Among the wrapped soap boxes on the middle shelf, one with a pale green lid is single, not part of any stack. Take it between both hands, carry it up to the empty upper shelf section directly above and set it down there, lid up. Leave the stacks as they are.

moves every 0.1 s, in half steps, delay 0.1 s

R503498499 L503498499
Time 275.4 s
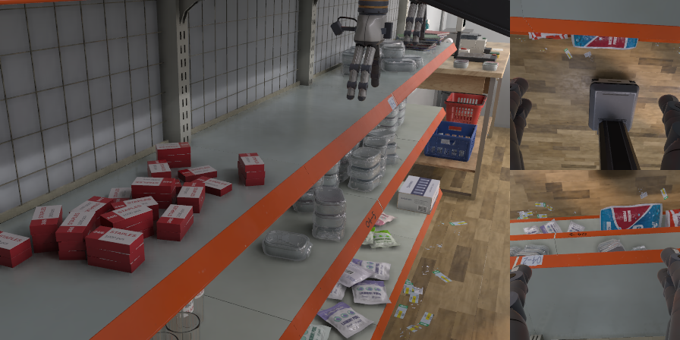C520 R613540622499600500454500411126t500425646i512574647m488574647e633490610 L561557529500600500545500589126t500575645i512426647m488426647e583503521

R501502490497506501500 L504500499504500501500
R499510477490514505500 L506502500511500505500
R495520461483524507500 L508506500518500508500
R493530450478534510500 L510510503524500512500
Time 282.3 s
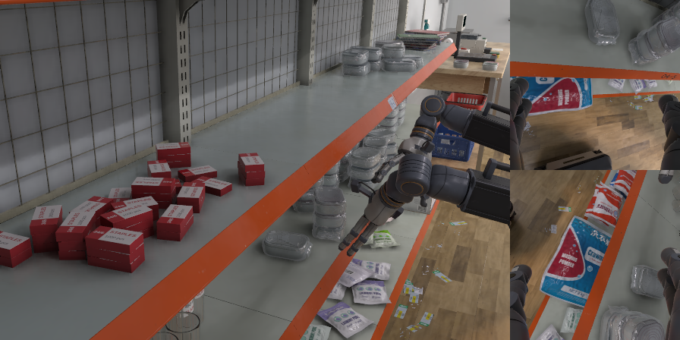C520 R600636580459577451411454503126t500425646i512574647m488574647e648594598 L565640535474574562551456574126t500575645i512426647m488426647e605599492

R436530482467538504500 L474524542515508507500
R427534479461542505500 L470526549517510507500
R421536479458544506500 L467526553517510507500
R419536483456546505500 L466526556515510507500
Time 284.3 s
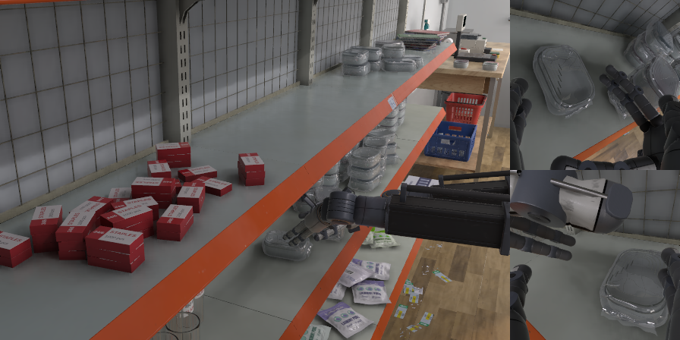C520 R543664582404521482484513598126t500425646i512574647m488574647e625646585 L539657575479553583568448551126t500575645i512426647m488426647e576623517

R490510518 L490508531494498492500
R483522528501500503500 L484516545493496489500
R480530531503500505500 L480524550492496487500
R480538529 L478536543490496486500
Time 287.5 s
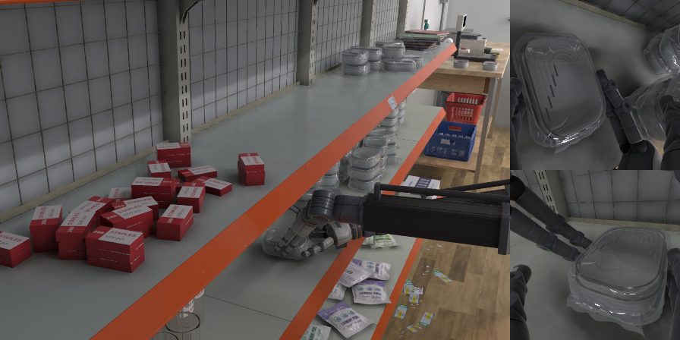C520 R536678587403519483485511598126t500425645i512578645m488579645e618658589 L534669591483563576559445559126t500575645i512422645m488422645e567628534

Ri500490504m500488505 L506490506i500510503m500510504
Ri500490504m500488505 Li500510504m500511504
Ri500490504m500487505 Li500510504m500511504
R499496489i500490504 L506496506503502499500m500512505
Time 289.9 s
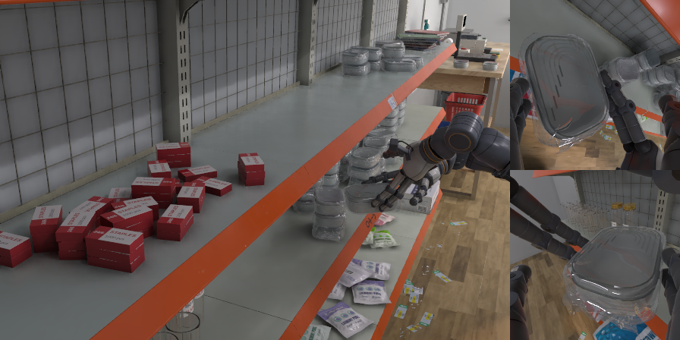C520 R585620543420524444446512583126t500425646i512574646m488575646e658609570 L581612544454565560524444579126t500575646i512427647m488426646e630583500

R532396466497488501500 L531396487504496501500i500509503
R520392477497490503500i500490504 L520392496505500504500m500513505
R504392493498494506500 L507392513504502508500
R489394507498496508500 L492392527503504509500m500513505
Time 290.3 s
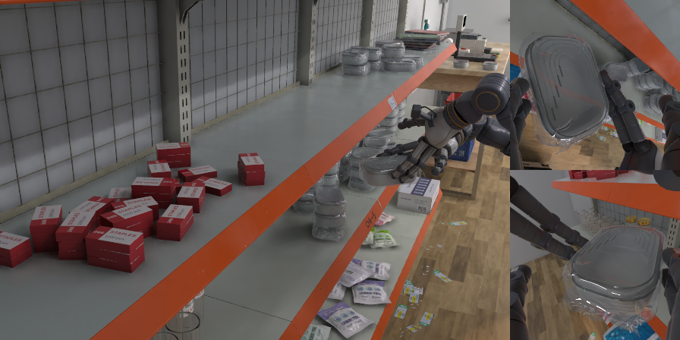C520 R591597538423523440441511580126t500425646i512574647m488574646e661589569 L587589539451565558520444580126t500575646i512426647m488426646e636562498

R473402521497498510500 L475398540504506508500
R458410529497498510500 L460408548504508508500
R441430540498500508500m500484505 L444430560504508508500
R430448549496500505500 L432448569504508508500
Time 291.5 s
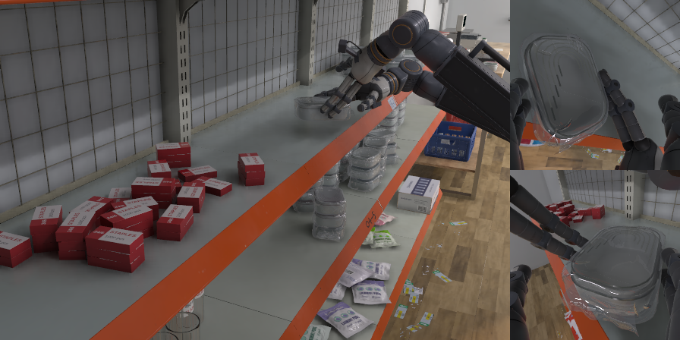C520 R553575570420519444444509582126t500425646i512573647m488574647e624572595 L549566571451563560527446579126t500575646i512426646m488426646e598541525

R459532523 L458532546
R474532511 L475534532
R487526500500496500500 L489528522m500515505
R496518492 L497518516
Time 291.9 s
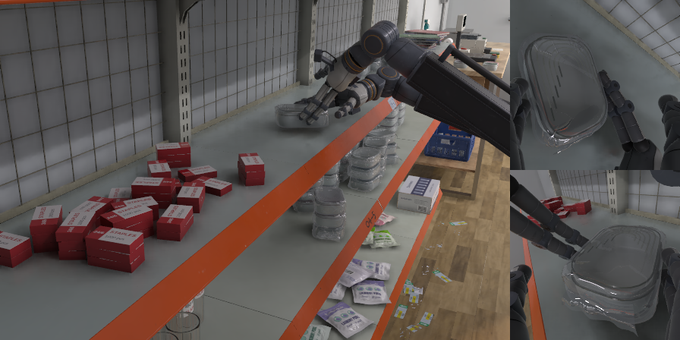C520 R542583578420519444444510582126t500425646i512573647m488574647e613579603 L538574579451564560526445579126t500575646i512426647m488425647e588548533

Ri500492503 Lm500515504
R502502488 L505502512
L503500511504504499500m500515504
hold
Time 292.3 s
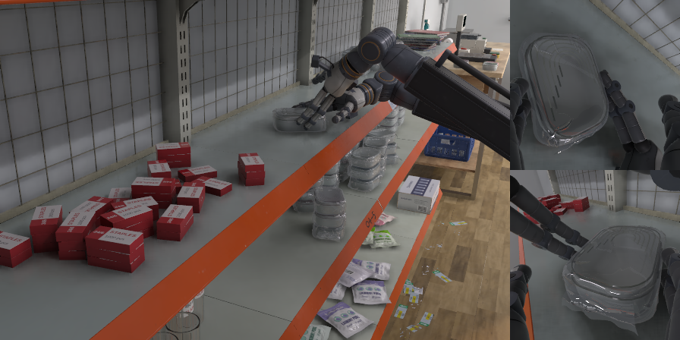C520 R542584578420519444444509583126t500425646i512573647m488574647e613579603 L538576579451563560526445579126t500575646i512426647m488426646e587549533

Li500509504
R501502490 L504500508
R501500503 L505500497
R501500517 L505498483
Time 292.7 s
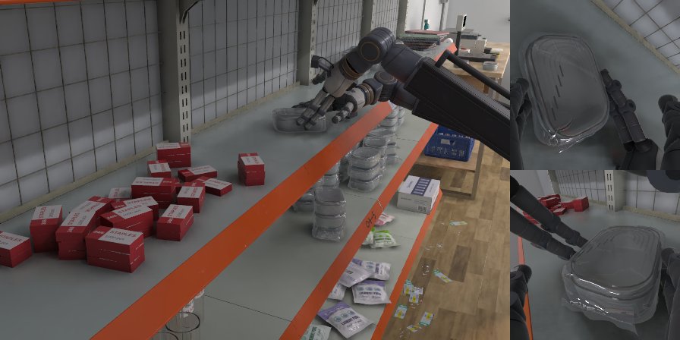C520 R542584579420519444444509582126t500425646i512572648m488572648e613579604 L538576579452563560526445579126t500575646i512428648m488428647e587549532

R500500527i500494502 L506496473i500507502m500512504
R505494531i500498501m500491502 L510492468i500503501m500508503
R522480530i500505498m500499500 L525482472i500495498m500500501
R543466524i500507498m500511497 L544470480i500492497m500490497
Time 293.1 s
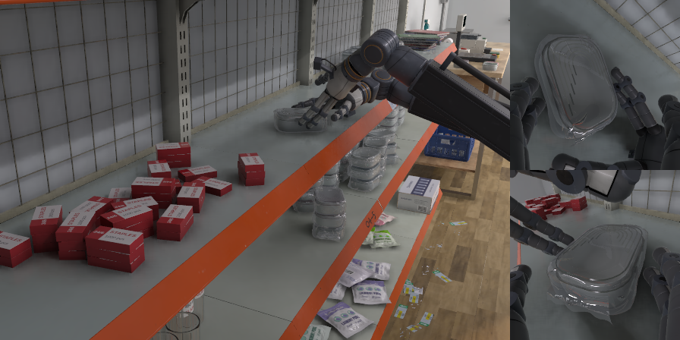C520 R542584584421519442443510582121t500425646i512567649m488559651e612579608 L539575574452563562527444578121t500575646i512434650m488439651e588549528

R565450520503500499500i500506498m500513496 L567454487500502500500i500493497m500488496
R580438519m500511496 L580444491
R586434519503498499500 L588438494m500495498
R583438517i500501499 L583442495
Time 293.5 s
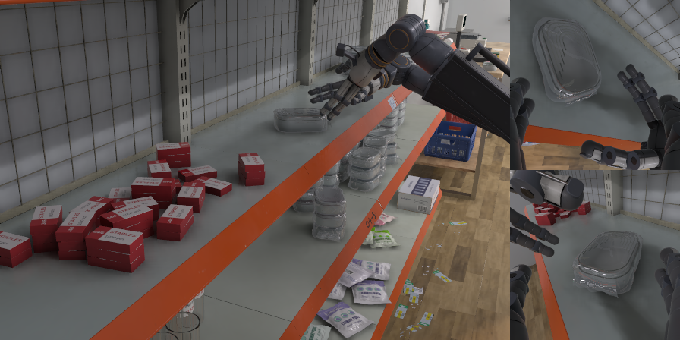C520 R558572589421521442443509582126t500425646i512573647m488573647e627568613 L555565571453562562528444578126t500575646i512427647m488427647e603541524

R569446513 L570450497499502497500
R556456509502500501500 L555460498
R532474506 L532476497
hold
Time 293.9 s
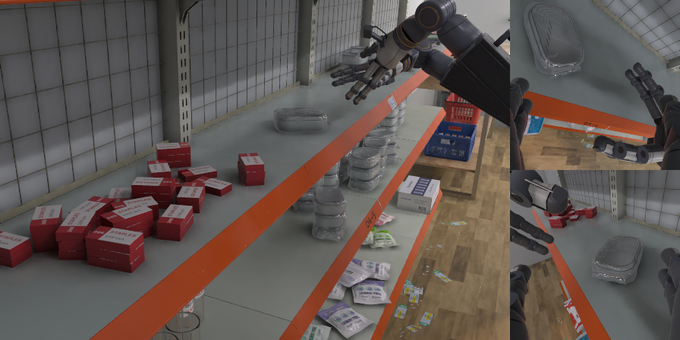C520 R570563591421522443443508582126t500425645i512574647m488574646e637561614 L567557571454563562528444578126t500575645i512426647m488427647e612534524

hold
hold
R503496499
hold
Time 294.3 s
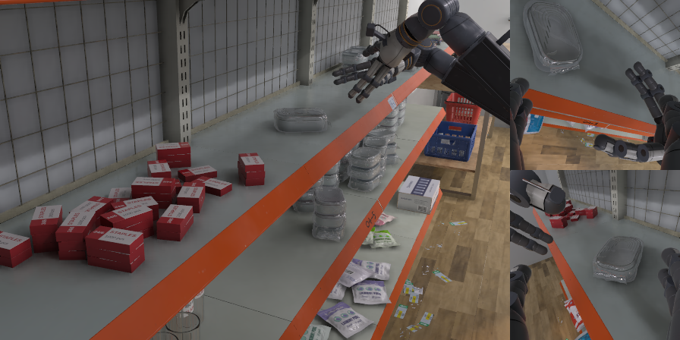C520 R570563591421521442443508582126t500425645i512574646m488574646e637561614 L567557571454563562528444578126t500575645i512426647m488427647e612534524

hold
hold
hold
hold
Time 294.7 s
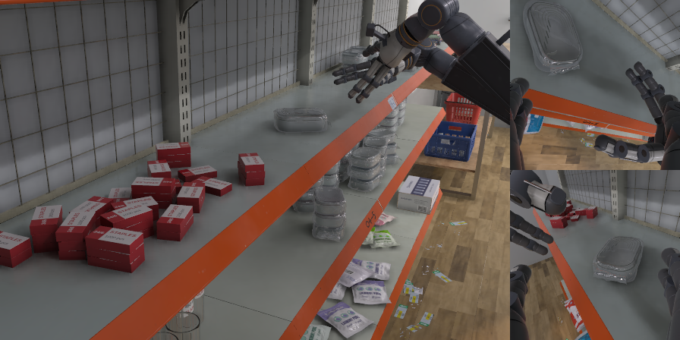C520 R570563591421521442443508582126t500425645i512574646m488574646e637561614 L567557571454563562528444578126t500575645i512426647m488427647e612534524

hold
hold
hold
hold
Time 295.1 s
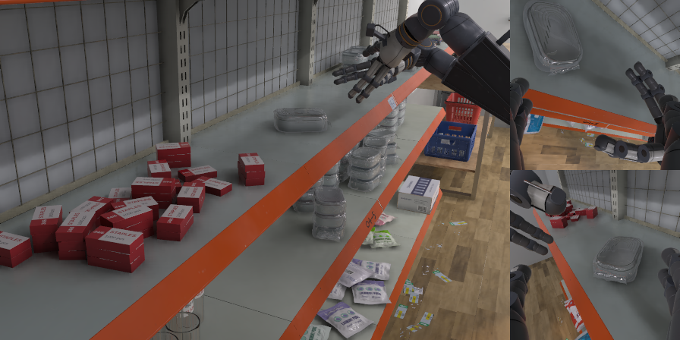C520 R570563591421521442443508582126t500425645i512574646m488574646e637561614 L567557571454563562528444578126t500575645i512426647m488427647e612534524

done
